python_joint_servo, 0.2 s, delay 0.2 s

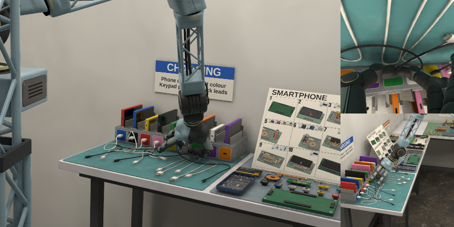R joints 59 64 20 98 -67 -13 -60, 711 -453 24, 62 0 -78, 19 97 15, 0, tips 0 -14 157, 30 112 167, 0 6 159, -30 110 169. Torso joints 645. Camera -938 -542 495, 97 10 -20, 12 -99 5
arm.servo_j([1.023, 1.125, 0.347, 1.711, -1.174, -0.235, -1.052])
arm.gripper.move(0.000)
arm.move_thumb(0.000, -0.014, 0.157)
arm.move_index(0.030, 0.112, 0.167)
arm.move_middle(0.000, 0.006, 0.159)
arm.move_ring(-0.030, 0.110, 0.169)
torso.move(0.645)

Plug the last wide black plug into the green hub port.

arm.servo_j([1.028, 1.139, 0.372, 1.684, -1.207, -0.209, -1.026])
arm.move_thumb(0.000, -0.004, 0.152)
arm.move_index(0.030, 0.099, 0.174)
arm.move_middle(0.000, -0.010, 0.149)
arm.move_ring(-0.030, 0.099, 0.175)
